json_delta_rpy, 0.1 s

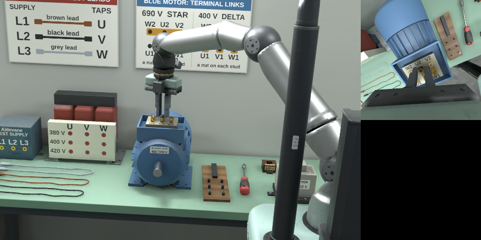R 441 489 245, 0 0 -100, -36 -93 0, 17. Camera -1182 352 800, 94 5 -34, 6 -100 4

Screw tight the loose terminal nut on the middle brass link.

{"arm": {"rotation": {"roll": 0.0, "pitch": 0.0, "yaw": 8.2}}}
